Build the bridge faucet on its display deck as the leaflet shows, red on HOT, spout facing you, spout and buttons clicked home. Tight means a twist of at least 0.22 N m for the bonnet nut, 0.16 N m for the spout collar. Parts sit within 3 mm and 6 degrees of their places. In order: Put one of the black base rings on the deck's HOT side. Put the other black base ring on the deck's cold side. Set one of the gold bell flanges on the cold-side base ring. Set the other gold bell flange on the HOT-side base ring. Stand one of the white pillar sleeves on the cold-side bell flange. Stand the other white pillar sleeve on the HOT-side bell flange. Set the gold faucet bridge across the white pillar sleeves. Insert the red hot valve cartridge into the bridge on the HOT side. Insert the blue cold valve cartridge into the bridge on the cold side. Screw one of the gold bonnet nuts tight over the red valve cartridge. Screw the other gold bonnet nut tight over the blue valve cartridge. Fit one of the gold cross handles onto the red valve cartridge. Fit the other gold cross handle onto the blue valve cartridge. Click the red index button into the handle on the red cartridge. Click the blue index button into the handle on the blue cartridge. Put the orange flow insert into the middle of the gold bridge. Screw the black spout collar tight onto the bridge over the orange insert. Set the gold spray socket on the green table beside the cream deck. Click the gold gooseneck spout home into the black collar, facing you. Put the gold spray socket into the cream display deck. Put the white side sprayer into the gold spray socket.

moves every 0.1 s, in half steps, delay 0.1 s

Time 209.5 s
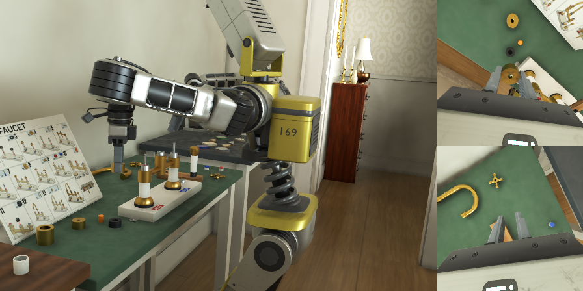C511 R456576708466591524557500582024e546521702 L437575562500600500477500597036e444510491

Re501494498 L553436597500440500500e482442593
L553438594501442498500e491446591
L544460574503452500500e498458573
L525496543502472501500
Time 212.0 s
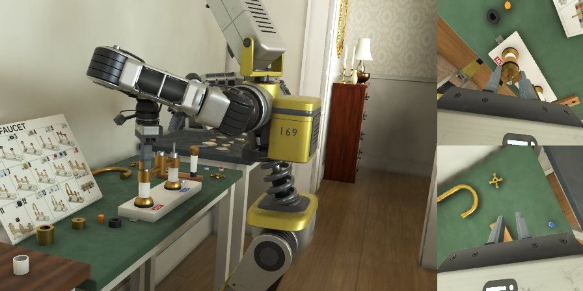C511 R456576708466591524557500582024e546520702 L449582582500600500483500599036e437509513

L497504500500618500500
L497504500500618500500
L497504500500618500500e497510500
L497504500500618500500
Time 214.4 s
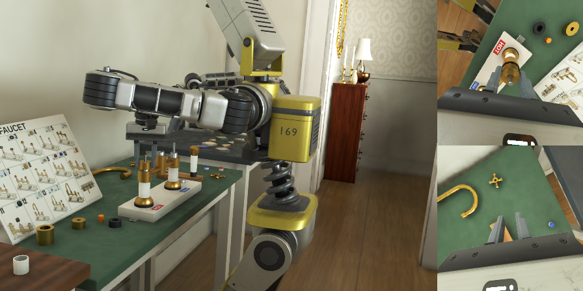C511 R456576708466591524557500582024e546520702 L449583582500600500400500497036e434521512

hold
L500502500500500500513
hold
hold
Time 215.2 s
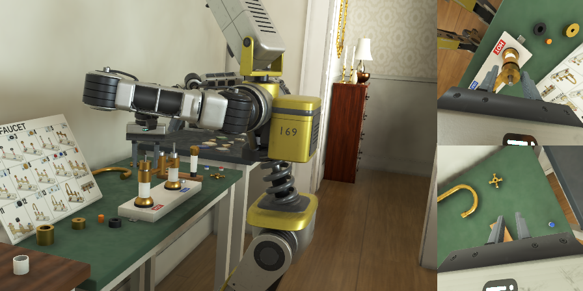C511 R456576708466591524557500582024e546520702 L449583582500600500402500480049e434521512

L498500499500400500500
L500500500500388500500
L500500500500384500500
L500500500499384502500
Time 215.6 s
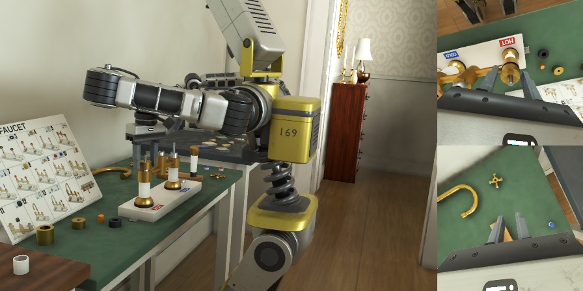C511 R456576708466591524557500582024e546520702 L448583582500600500446500416049e435519512

R500500500 L500500500500386500500e502488501
L500500500500386500500
L500500500500384500500
L500500500500384500500
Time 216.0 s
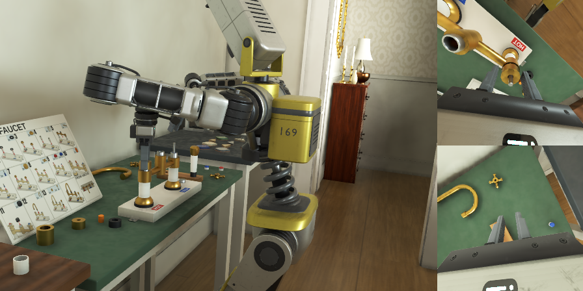C511 R456576708466591524557500582024e546520702 L448583582500600500528500404049e435517512

L500500500500384500500e503486503
L500500500500384500500
L500500500500386500500
L500500500500386500500
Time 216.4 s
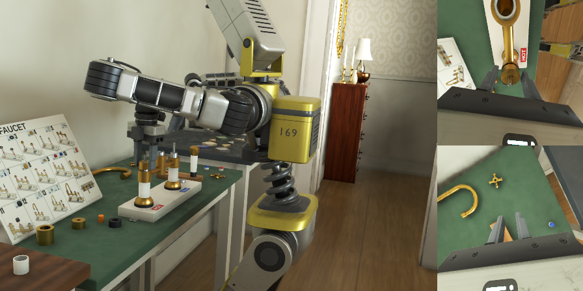C511 R456576708466591524557500582024e546520702 L448583582500600500591500459049e435515512

L500500500500384500500
L500500500499384502500e502486501
L500500500499384502500
L500500500502384501500
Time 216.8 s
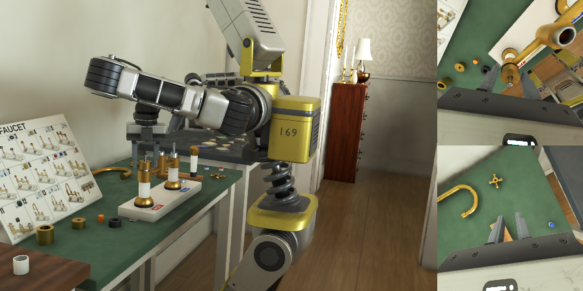C511 R456576708466591524557500582024e546520702 L448583582500600500591500542049e436513513

L500500500502386501500e504486501
L500500500500386500500
L502498501500384500500
L500500500500384500500e503486505
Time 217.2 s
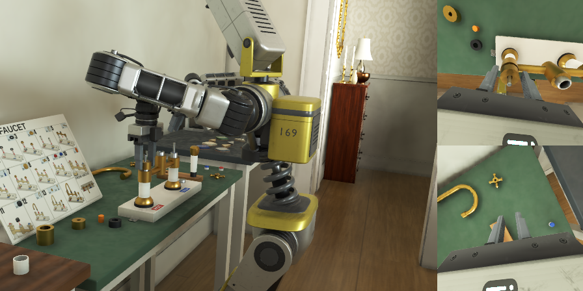C511 R456576708466591524557500582024e546520702 L448583582500600500527500596049e436510513

L500500500500386500500
L500500500500386500500
L500500500500384500500e505482504
L500500500500392500500
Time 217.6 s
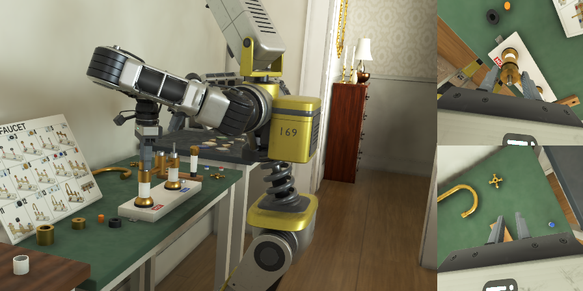C511 R456576708466591524557500582024e546520702 L448583582500600500445500583049e437507514

L500500500500406500500
L500500500500434500500
L500500500500468500500
hold
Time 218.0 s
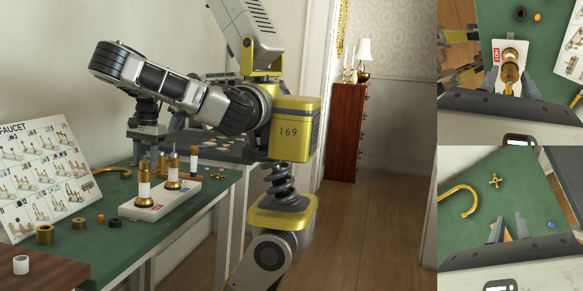C511 R456576708466591524557500582024e546520702 L448583582500600500412500547049e438505515

hold
L500500500500502500460
L500500500500502500460
L500500500500500500460
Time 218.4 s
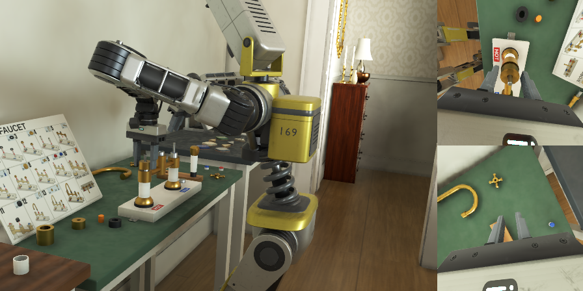C511 R456576708466591524557500582024e546520702 L449583582500600500412500547036e438505515

L500500500500500500490
L500500500500506500490
L500500500500534500490
L500500500500566500500
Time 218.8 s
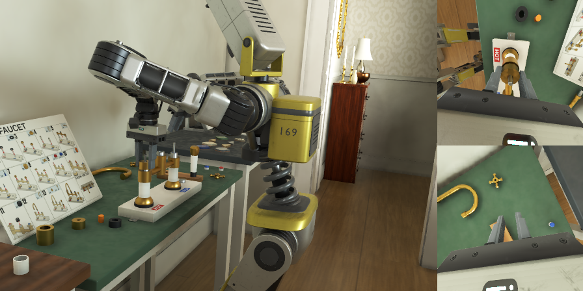C511 R456576708466591524557500582024e546520702 L449583582500600500417500556036e438505514

L499500502500594500500
L499500502500610500500e497510497
L499500502500616500500
L499500502500616500500
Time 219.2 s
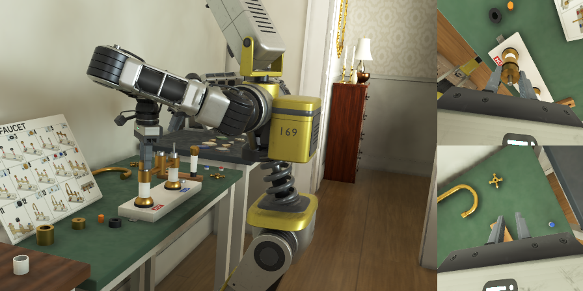C511 R456576708466591524557500582024e546520702 L449583582500600500479500598036e437508514

L499500502500616500500
L499500502500616500500e497512497
L499500502500618500500
L499500502500618500500
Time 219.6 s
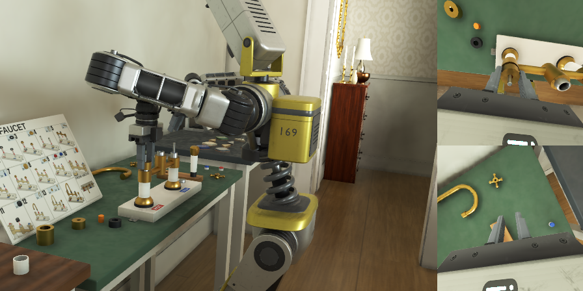C511 R456576708466591524557500582024e546520702 L449583582500600500561500579036e436511513

L499500502500616500500e499508502
L499500502500616500500
L499500502500618500500
L499500502500618500500
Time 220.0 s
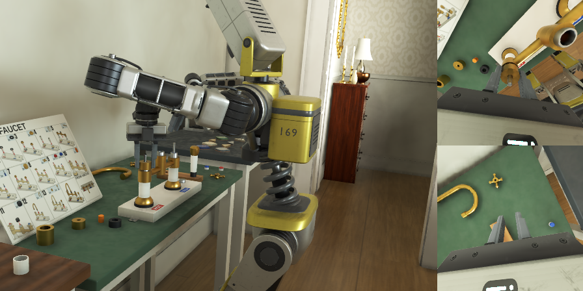C511 R456576708466591524557500582024e546520702 L449583582500600500600500504036e436514512

L499500502500616500500
L499500502500616500500e499506502
L499500502500618500500
L500500503500618500500
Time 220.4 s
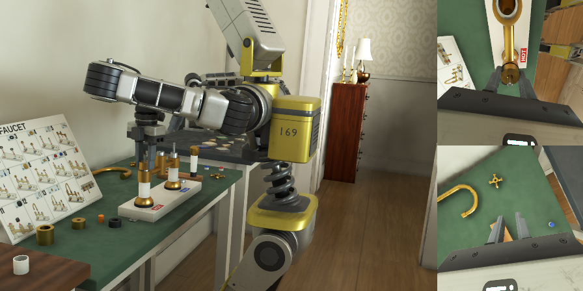C511 R456576708466591524557500582024e546520702 L448583582500600500567500426036e435516512

L500500503500616500500
L500500503500616500500e499504502
L500500500500618500500
L500500500500618500500
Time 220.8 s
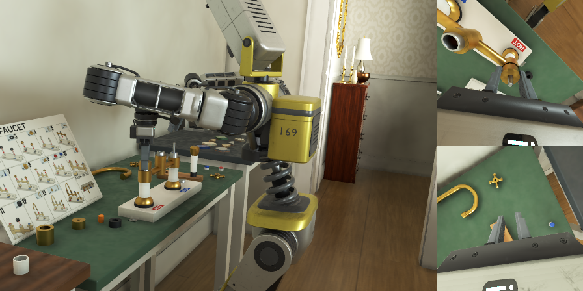C511 R456576708466591524557500582024e546520702 L448583582500600500487500401036e435518512

L500500500500616500500
L500500500500616500500e500502503
L500500500500618500500
L500500500500614500500
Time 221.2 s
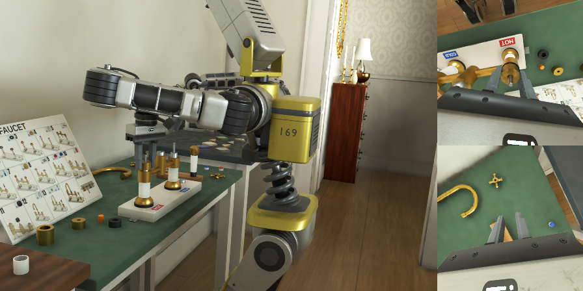C511 R456576708466591524557500582024e546520702 L448583582500600500416500446036e435519512

L500500500500602500500
L500500500500584500500
L500500500500550500500
hold
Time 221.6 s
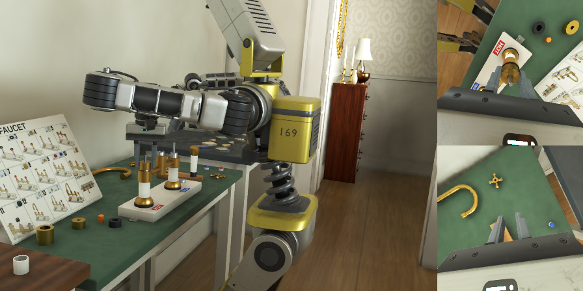C511 R456576708466591524557500582024e546520702 L449583582500600500400500503036e434521512

hold
L500500500500500500500
L500500500500500500513
hold
hold
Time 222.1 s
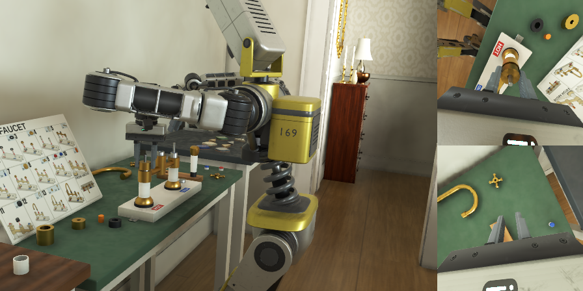C511 R456576708466591524557500582024e546520702 L449583582500600500400500504049e434521512

hold
L500500500500494500500
L500500500500466500500e502488501
L500500500500434500500
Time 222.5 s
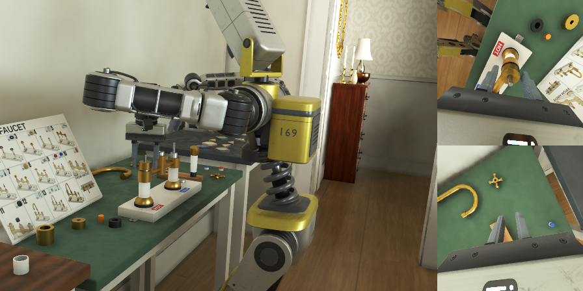C511 R456576708466591524557500582024e546520702 L449583582500600500400500499049e434520512

L500500500500408500500
L500500500500394500500
L500500500500386500500
L500500500500384500500
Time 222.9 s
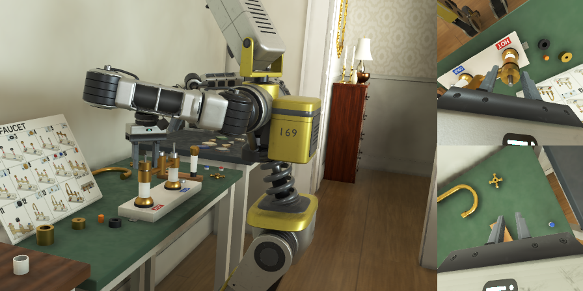C511 R456576708466591524557500582024e546520702 L449583582500600500424500435049e435519512

L500500500500386500500e502488501
L500500500500386500500
L500500500500384500500
L500500500500384500500
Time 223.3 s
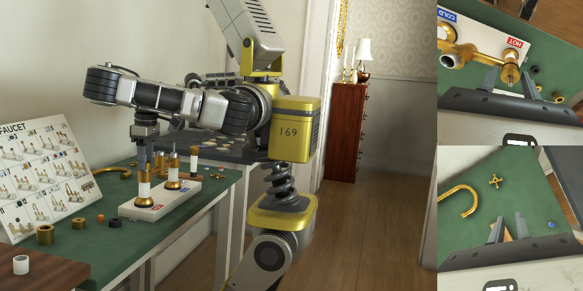C511 R456576708466591524557500582024e546520702 L449583582500600500500500400049e435518512

L500500500500384500500e503486503
L500500500500386500500
L500500500500386500500
L500500500500384500500
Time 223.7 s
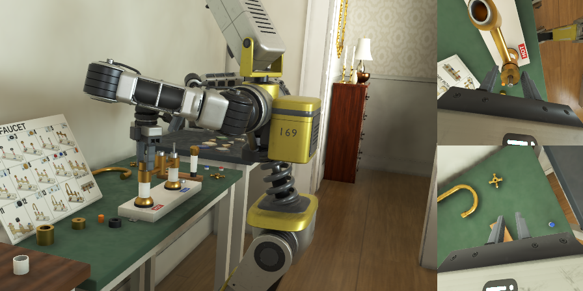C511 R456576708466591524557500582024e546520702 L449583582500600500576500435049e435516512

L500500500499384502500
L500500500499384502500e502486504
L500500500500384500500
L500500500500386500500
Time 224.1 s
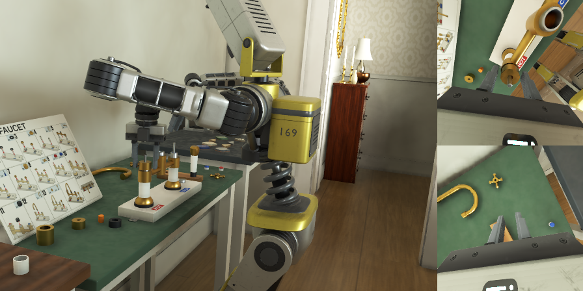C511 R456576708466591524557500582024e546520702 L448583582500600500599500515049e436513513

L500500500500386500500e503486503
L500500500500384500500
L500500500500384500500
L500500500500384500500
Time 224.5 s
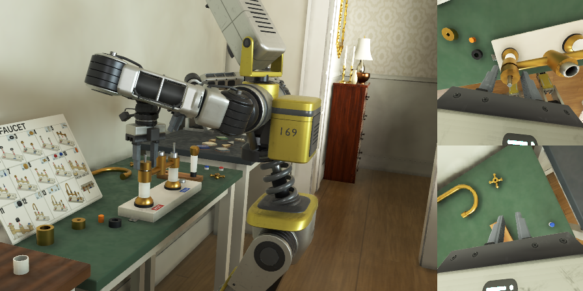C511 R456576708466591524557500582024e546520702 L448583582500600500553500585049e436511513

L500500500499386502500e503484503
L500500500499386502500
L502498501500384500500
L500500500500386500500
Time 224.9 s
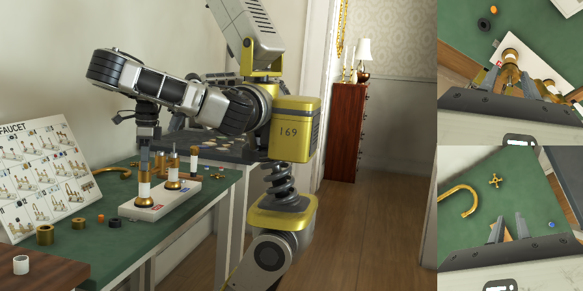C511 R456576708466591524557500582024e546520702 L449583582500600500471500596049e437508514

L498500499500400500500e506482505
L500500500500418500500
L500500500500452500500
L500500500500482500500
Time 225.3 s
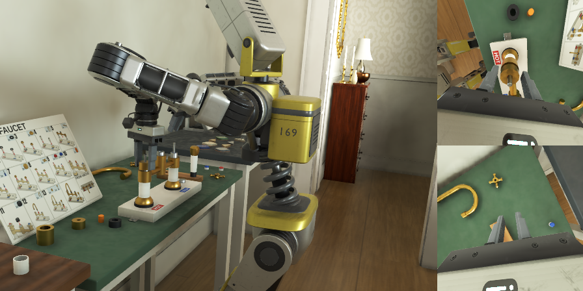C511 R456576708466591524557500582024e546520702 L449583582500600500417500556049e438505514

hold
hold
L500500500500502500460
L500500500500502500460
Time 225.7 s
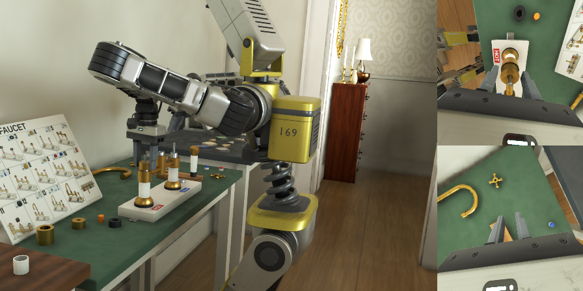C511 R456576708466591524557500582024e546520702 L448583582500600500415500553047e438505514

L499500502500500500465
hold
L499500502500506500500
L499500502500534500500
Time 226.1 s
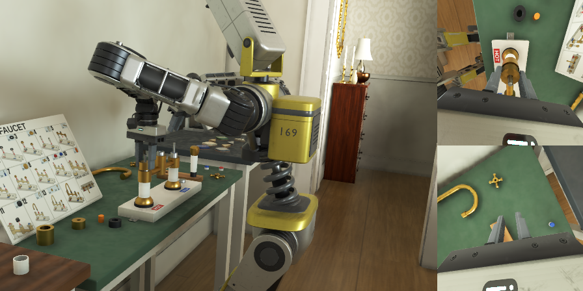C511 R456576708466591524557500582024e546520702 L449583582500600500416500555036e438506514

L499500502500566500500
L499500502500592500500
L499500502500608500500
L499500502500616500500e497510497
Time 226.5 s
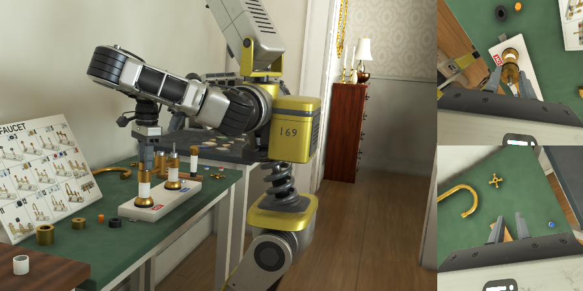C511 R456576708466591524557500582024e546520702 L449583582500600500464500593036e437509514

L499500502500616500500
L499500502500616500500
L499500502500616500500
L499500502500616500500e497510497
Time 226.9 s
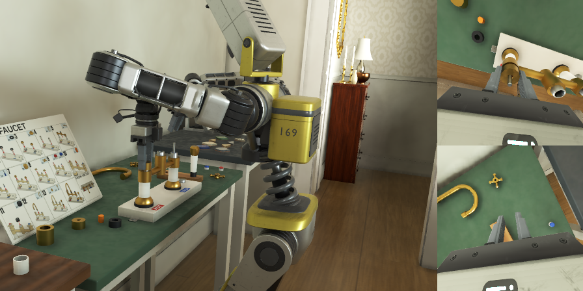C511 R456576708466591524557500582024e546520702 L449583582500600500547500588036e436511513

L499500502500618500500
L499500502500618500500
L499500502500616500500
L499500502500616500500e498508499
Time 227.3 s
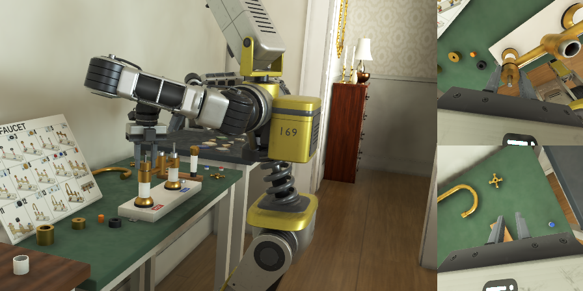C511 R456576708466591524557500582024e546520702 L449583582500600500598500522036e435514513

L499500502498616499500
L499500502498616499500
L499500502500616500500
L499500502500616500500e500504500
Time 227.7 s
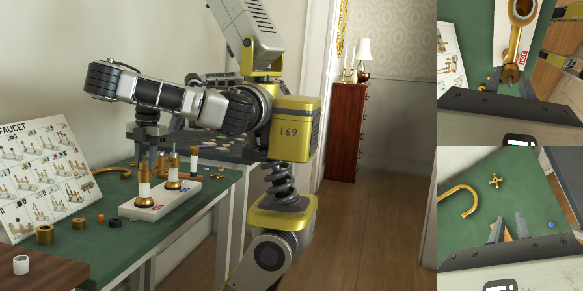C511 R456576708466591524557500582024e546520702 L449583582500600500580500440036e435516512

L499500502498618499500
L499500502498618499500
L499500502498616499500
L499500502498616499500e497508500
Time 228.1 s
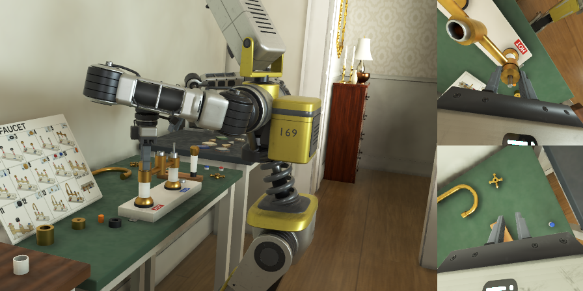C511 R456576708466591524557500582024e546520702 L449583582500600500507500400036e435518512

L499500502498616499500
L499500502500616500500
L499500502500616500500e500502503
L499500502500616500500
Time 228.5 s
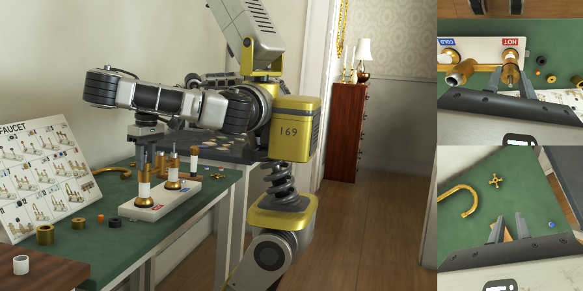C511 R456576708466591524557500582024e546520702 L449583582500600500429500430036e435519512

L499500502500614500500
L499500502500602500500
L499500502500584500500
L499500502500550500500
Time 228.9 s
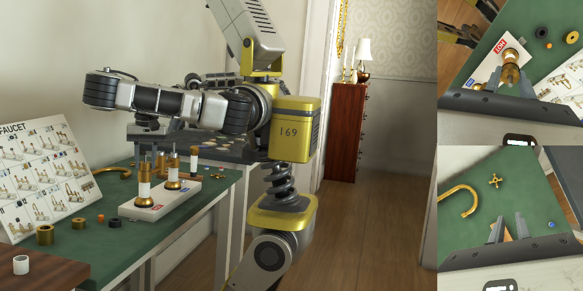C511 R456576708466591524557500582024e546520702 L449583582500600500400500496036e434521512

hold
hold
hold
L499500502500500500513
hold
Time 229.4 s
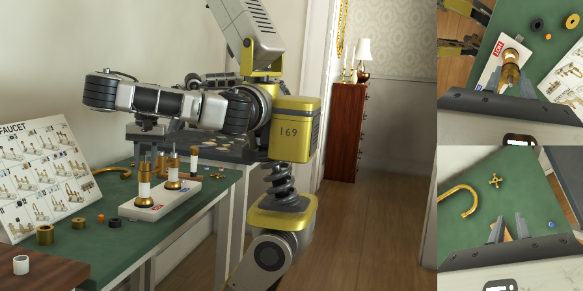C511 R456576708466591524557500582024e546520702 L449583582500600500400500504036e434521512

hold
hold
L501500498500482500500
L500500500500450500500e502488504
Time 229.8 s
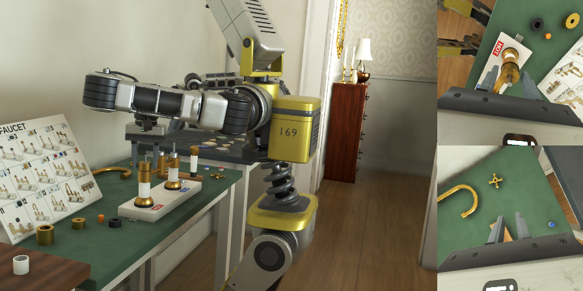C511 R456576708466591524557500582024e546520702 L448583582500600500400500502049e434521512

L500500500500420500500
L500500500500400500500
L501500498500390500500
L500500500500386500500
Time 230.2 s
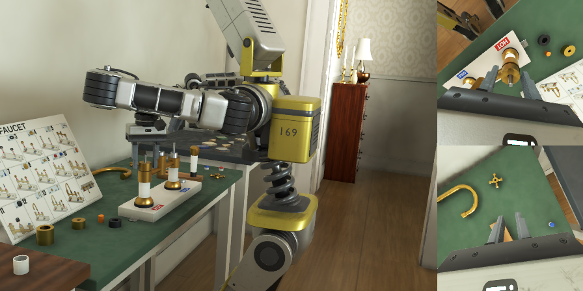C511 R456576708466591524557500582024e546520702 L448583582500600500417500444049e435520512

L500500500500384500500e502490504
L500500500500384500500
L500500500500384500500
L500500500500384500500
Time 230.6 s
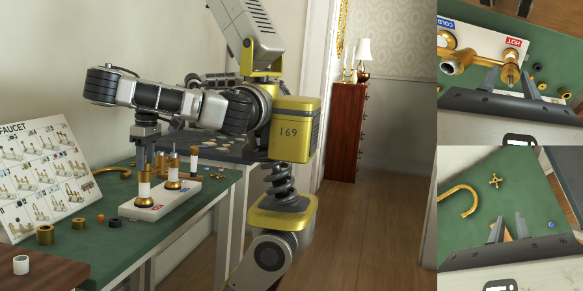C511 R456576708466591524557500582024e546520702 L448583582500600500489500401049e435518512

L500500500500386500500e502488501
L500500500500386500500
L500500500500384500500
L500500500500384500500
